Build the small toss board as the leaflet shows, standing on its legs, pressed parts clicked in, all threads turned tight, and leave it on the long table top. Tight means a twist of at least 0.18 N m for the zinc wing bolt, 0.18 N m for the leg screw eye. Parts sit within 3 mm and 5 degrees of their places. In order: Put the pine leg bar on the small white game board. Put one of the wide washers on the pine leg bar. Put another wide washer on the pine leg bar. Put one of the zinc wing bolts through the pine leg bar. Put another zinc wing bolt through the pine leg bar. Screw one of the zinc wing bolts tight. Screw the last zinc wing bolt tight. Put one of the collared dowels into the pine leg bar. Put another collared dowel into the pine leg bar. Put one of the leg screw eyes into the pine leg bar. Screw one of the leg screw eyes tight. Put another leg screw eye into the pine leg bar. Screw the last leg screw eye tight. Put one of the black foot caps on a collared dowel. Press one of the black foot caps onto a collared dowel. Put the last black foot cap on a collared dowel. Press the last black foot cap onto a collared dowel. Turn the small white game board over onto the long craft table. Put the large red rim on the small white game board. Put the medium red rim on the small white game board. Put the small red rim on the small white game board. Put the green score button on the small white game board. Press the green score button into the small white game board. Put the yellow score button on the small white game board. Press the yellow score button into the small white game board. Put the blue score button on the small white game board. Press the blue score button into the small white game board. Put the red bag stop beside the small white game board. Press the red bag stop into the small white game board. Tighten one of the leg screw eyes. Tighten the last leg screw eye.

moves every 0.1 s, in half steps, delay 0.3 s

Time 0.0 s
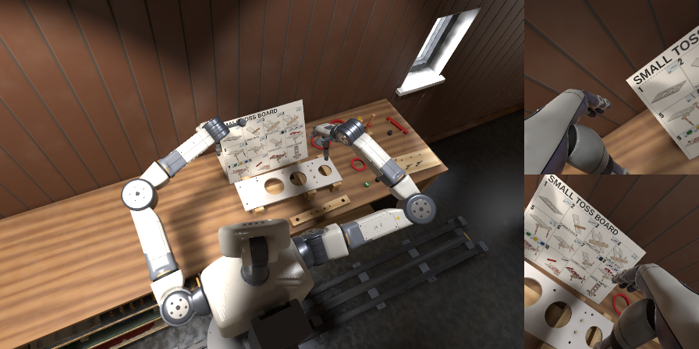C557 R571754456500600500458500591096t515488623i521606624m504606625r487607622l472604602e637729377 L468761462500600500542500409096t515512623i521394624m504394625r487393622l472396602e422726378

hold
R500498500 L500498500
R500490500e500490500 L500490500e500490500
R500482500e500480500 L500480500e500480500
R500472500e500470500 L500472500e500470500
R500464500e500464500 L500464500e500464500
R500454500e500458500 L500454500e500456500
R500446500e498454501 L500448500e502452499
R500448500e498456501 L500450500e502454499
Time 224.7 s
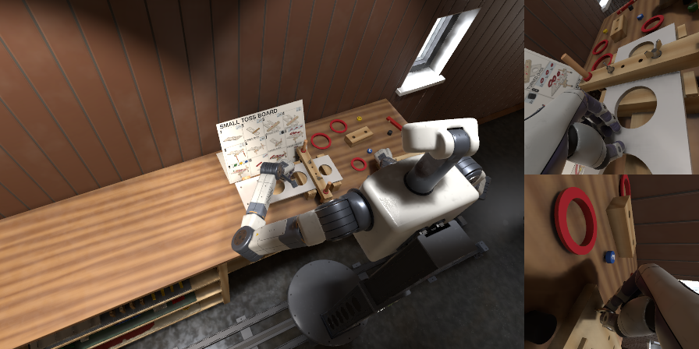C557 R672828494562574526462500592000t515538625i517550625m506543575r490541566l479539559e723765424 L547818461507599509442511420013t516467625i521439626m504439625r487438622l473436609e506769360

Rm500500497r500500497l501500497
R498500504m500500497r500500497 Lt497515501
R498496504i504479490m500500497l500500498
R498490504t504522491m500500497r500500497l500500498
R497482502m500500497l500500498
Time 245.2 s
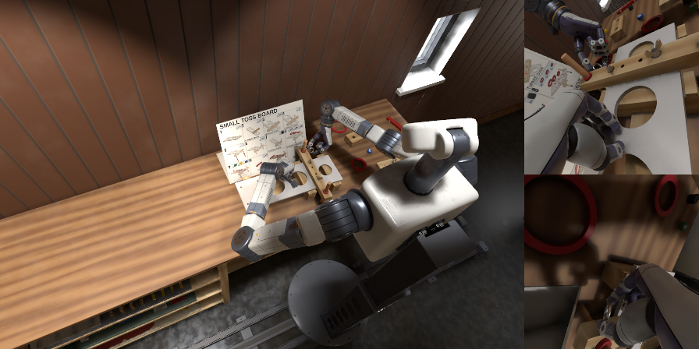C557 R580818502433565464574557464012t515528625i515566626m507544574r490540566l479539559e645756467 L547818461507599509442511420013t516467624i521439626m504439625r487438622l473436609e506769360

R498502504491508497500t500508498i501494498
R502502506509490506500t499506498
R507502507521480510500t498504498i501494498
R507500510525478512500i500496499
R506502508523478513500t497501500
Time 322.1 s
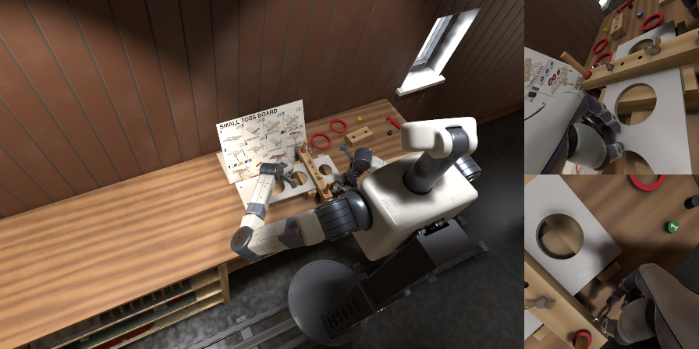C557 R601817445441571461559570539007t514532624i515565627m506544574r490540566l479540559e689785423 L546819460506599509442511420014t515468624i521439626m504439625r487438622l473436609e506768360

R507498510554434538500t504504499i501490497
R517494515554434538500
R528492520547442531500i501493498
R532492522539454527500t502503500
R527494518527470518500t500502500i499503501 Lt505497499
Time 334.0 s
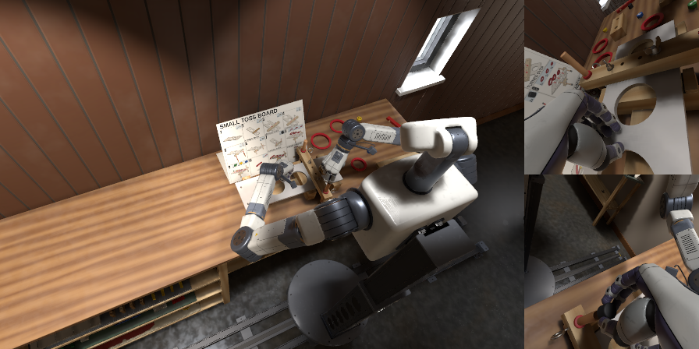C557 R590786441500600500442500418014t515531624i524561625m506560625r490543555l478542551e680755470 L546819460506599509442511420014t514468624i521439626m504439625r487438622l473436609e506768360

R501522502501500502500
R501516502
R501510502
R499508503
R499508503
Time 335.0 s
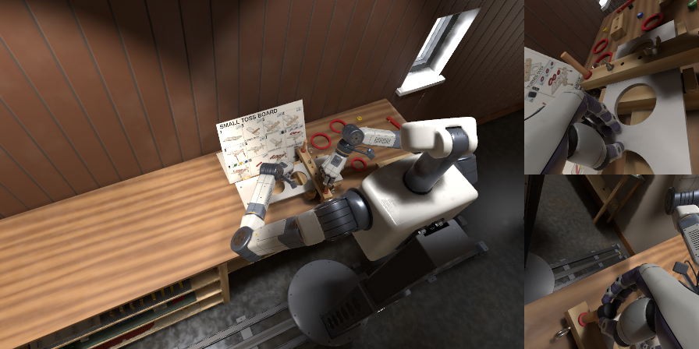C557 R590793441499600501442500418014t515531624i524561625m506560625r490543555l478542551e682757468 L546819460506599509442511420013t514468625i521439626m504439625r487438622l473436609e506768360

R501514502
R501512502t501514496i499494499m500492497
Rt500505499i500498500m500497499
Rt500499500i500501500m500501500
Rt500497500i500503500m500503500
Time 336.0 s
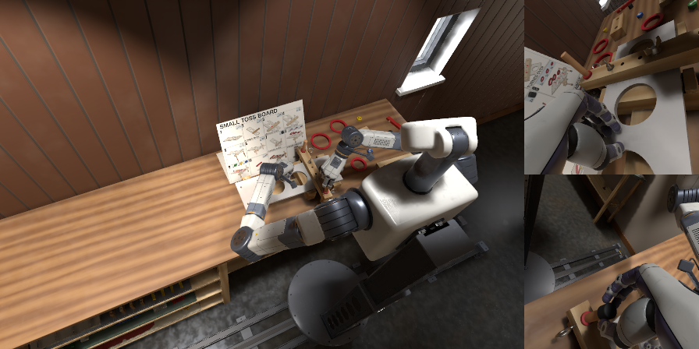C557 R590795441499600501442501419023t514527624i524566625m506565625r490543556l478542551e682758467 L546819460506599509442511420014t514468625i521439626m504439625r487438622l473436609e506768360

Rr500500502l500500503
Rr500500502l500500502
hold
Rr500500502
Rr500500502l501500501
hold
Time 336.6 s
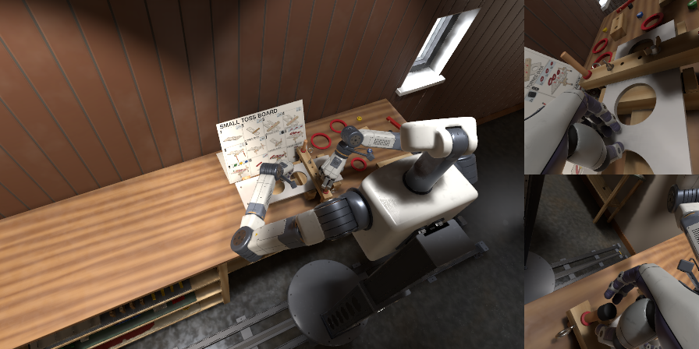C557 R590795441499600501442500418036t515521624i523572625m506572625r490541563l478540558e682758467 L546819460506599509442511420014t514468624i521439626m504439625r487438622l473436609e506768360

R499500503
R499498503r500499501l500499501
R499486503
R499474498
R492474488
R486484478 L506512498t506497500
R483498475
R485506481
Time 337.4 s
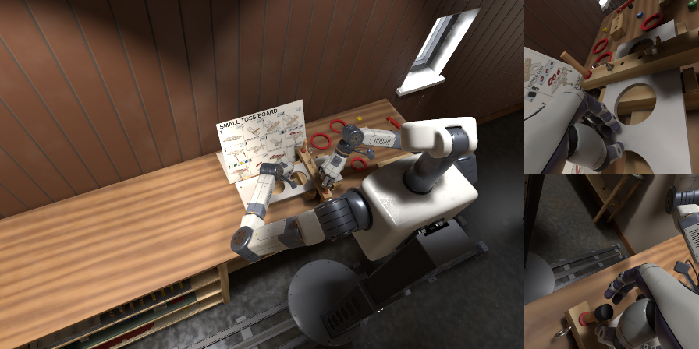C557 R590792441499600501442500419036t515521624i523572625m506572625r490540566l478539560e682757468 L546819460506599509442511420014t514468624i521439626m504439625r487438622l473436609e506768360

R491514489
R498518497
R501522502
R501526502t499503500 Lt506497500
R501526502
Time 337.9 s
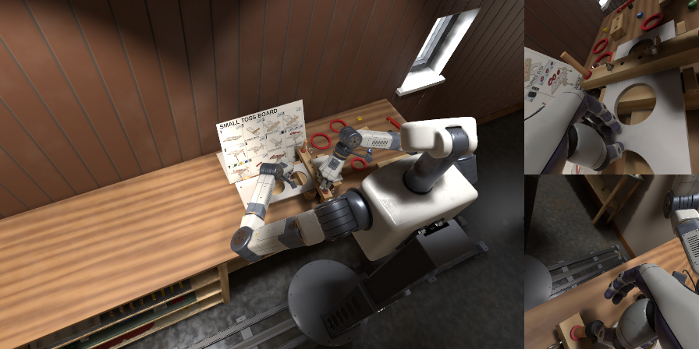C557 R586791436499600502442501418037t515520624i523572625m506572625r490540566l478539560e677758468 L546819460506599509442511420013t514468624i521439626m504439625r487438622l473436609e506768360

R502526503t499504500
hold
Rt500505500
hold
Rt500505501
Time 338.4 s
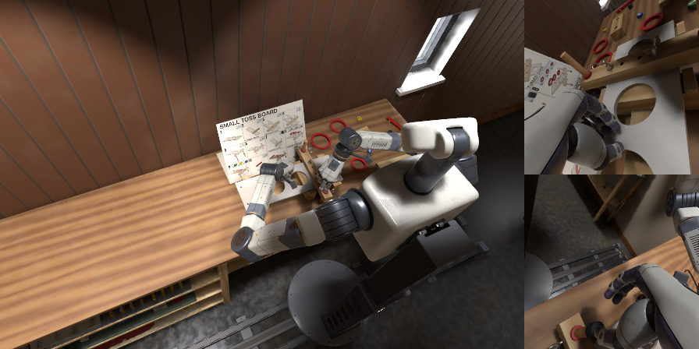C557 R586791436499600503442502419038t515519624i523572625m506572625r490540566l478539560e677758468 L546819460506599509442511420013t514467624i521439626m504439625r487438622l473436609e506768360

hold
R499520503t499506501
R499514503
R502502503
R502484503t499506499
R513474516497510502500t500507499i500499500m500499500 Lt506498500
R533472538497524502500t501500499 Lt506498500
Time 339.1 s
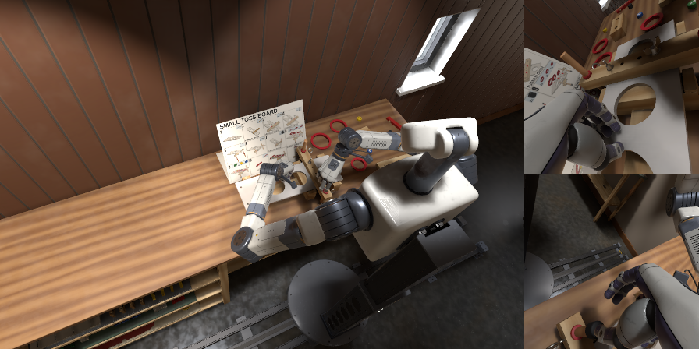C557 R587791436500600503442503419037t515520625i523572625m506572625r490540566l478539560e676758468 L546819460506599509442511420013t514467624i521439626m504439625r487438622l473436609e506768360

R558484562498540501500t501497500
R577494583498552501500
R585500592498560501500
R587500596500562500500
R587500596500562500500t500499500
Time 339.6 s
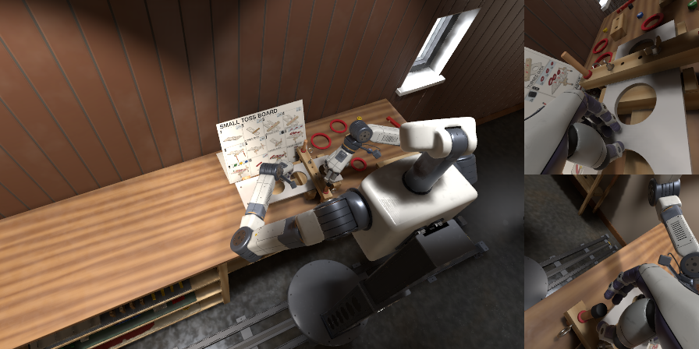C557 R595786445499600502427501432032t515524624i523571625m506572625r490540566l478539560e687755468 L546819460506599509442511420013t515467624i521439626m504439625r487438622l473436609e506768360

R586502594500562500500
R587502596500562500500
R587502596500560500500
R588502597500562500500
R586502594500562500500
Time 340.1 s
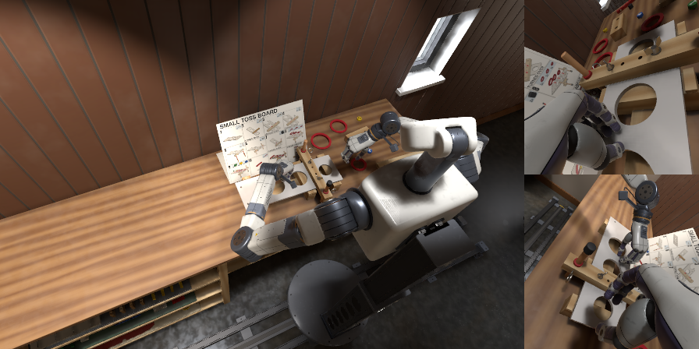C557 R617786469500600501402500481034t515522624i523571625m506571625r490540566l478539560e718743458 L546819460506599509442511420014t515468625i521439626m504439625r487438622l473436609e506768360

R586502594500562500500 Lt505498499
R586502594500560500500
R588502597500562500500
R587502596500562500500 Lt505498500
R588500597502562499500
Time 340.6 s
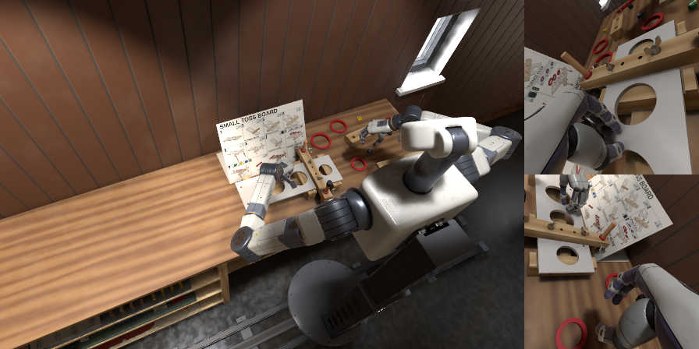C557 R640786493500600501407499535034t515522624i523571625m506571625r490540566l478539560e734727448 L546819460506599509442511420014t515468624i521439626m504439625r487438622l473436609e506768360

R587500596502562499500
R585508592500560500500
R581520590500558500500
R575542585500554500500
R566568574500548500500e479546516
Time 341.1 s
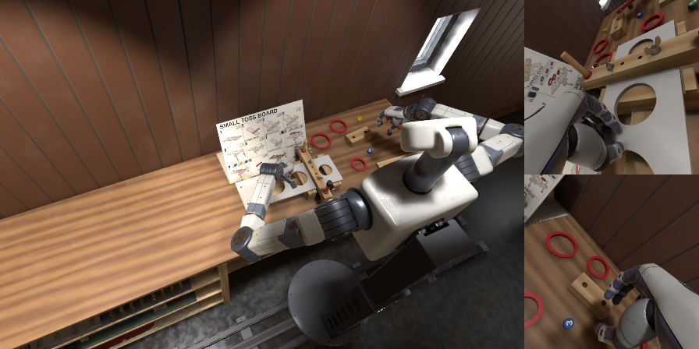C557 R662786517500600501439499579034t515522624i523571625m506571625r490540566l478539560e738719445 L546819460506599509442511420014t514468624i521439626m504439625r487438622l473436609e506768360

R559590567499544498500
R556600563501542497500
R554602563501540497500
R555602562500540500500
R545588554500534500500
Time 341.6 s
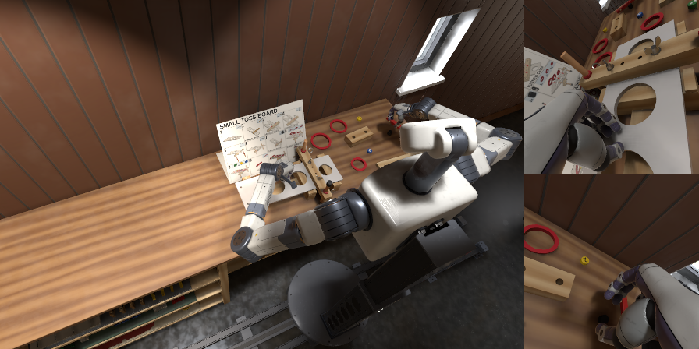C557 R681800536499600500479500598034t515522624i523571625m506571625r490540566l478539560e734727448 L546819460506599509442511420014t514468624i521439626m504439625r487438622l473436609e506769360

R533566538501526497500
R517540522501514497500 Lt506497500
R504520509
hold
R498504501 Lt506497500
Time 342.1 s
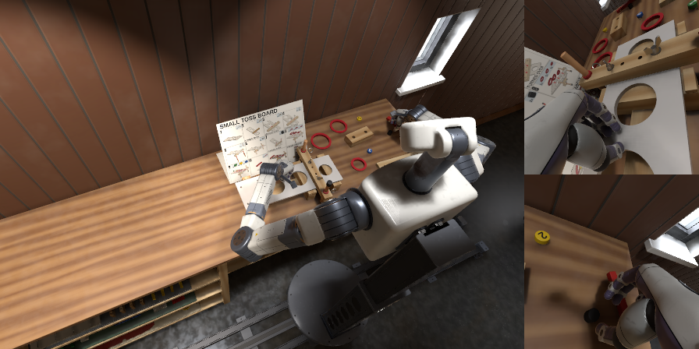C557 R693821549500600500508500600034t515522624i523571625m506571625r490540566l478539560e723744452 L546819460506599509442511420014t514468624i521439626m504439625r487438622l473436609e506769360

R498502501500500500500
R498504501
R499508503
R499516503
R498526504
R497534502
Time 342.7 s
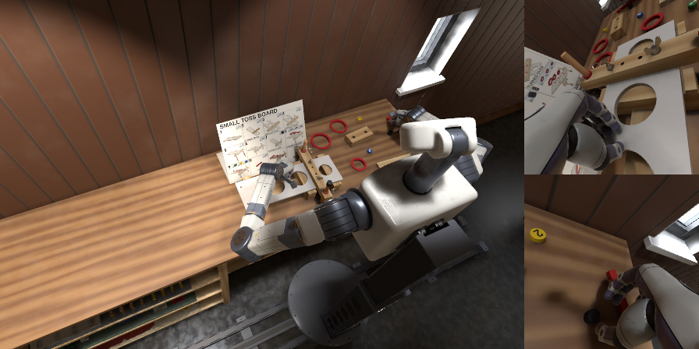C557 R693822549500600500509500600034t515522624i523571625m506571625r490540566l478539560e721746453 L546819460506599509442511420013t515468624i521439626m504439625r487438622l473436609e506769360

R495534503
R497534502
R499528503
R500526500
R501518502 Lt505497500
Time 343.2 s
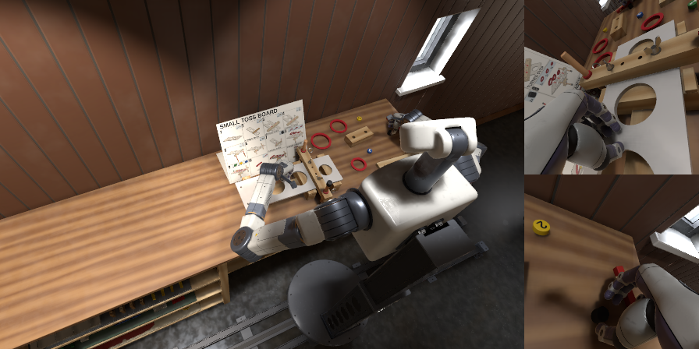C557 R692829550500600500509500600034t515522624i523571625m506571625r490540566l478539560e718749453 L546819460506599509442511420013t515468624i521439626m504439625r487438622l473436609e506769360

R501512502
R499506503
hold
hold
R501502502t500505500i500496500m500495500
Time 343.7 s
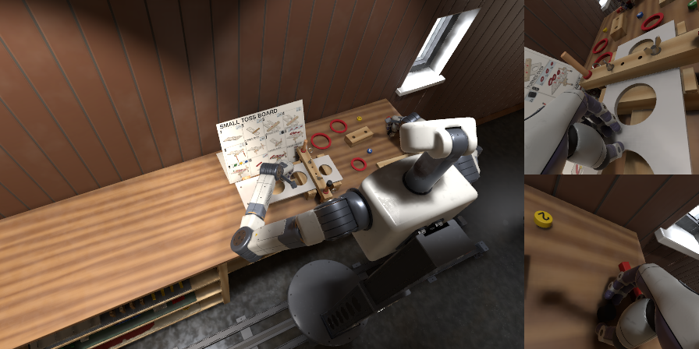C557 R692833550500600500509500600034t515522624i523571625m506571625r490540566l478539560e715752454 L546819460506599509442511420013t514467625i521439626m504439625r487438622l473436609e506769360

hold
Rt500505500i500496500m500495500
Rt500504500i500496500m500495500
Rt500504500i500496500m500495500
Rt500504500i500496500m500494500
Rt500502500i500496500m500497500 Lt505498499
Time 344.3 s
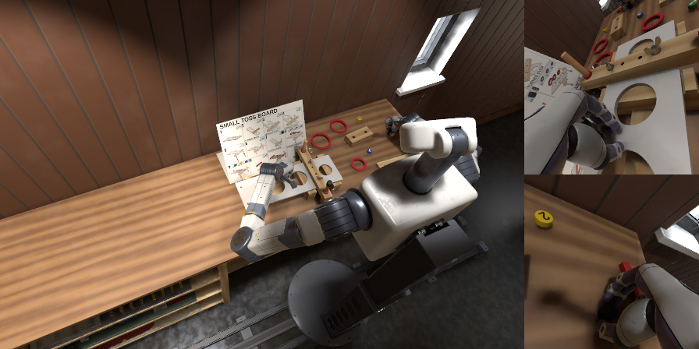C557 R692834550500600500509500600025t515527624i523567625m506567625r490540566l478539560e715752454 L546819460506599509442511420013t514467625i521439626m504439625r487438622l473436609e506769360

Rt500499499i500496500m500500499
Ri500496500
Rt500503499i501500500m500498499 Lt505498500
Rt501511498i500498499m500494499r500500499l501500499
Rt501517496i499495498m499492497r500500497l501500497
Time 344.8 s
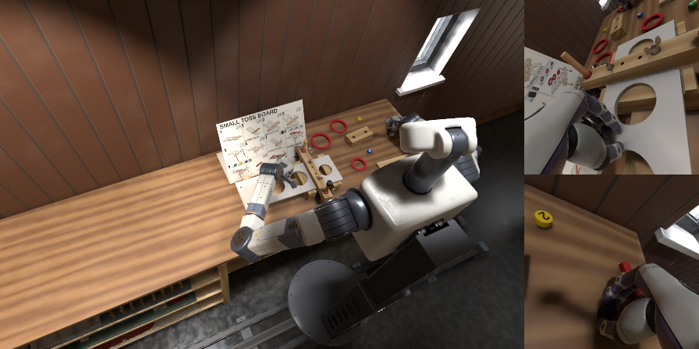C557 R692834550500600500509500600018t515529625i523562625m506562626r490540566l478539560e715752454 L546819460506599509442511420013t515468624i521439626m504439625r487438622l473436609e506769360

Rt501513497m499493497
Rt501514496i499494498m500492497r500500497l501500497
Ri499493498m500492497r500500497l501501497
hold
Rt501515496r500500497l500500498
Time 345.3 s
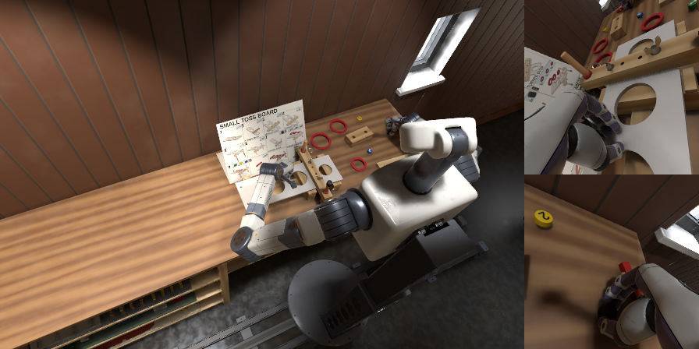C557 R692834550500600500509500600015t516531624i524561625m506561625r490540564l479539558e715752454 L546819460506599509442511420014t515468624i521439626m504439625r487438622l473436609e506769360

Rr500501497l500500498
R501498502t501516495m500491496l500500498
R501490502i498493497r500501497l500501498
R498474501r500501498
R494458499t501517495i498492497l500501499
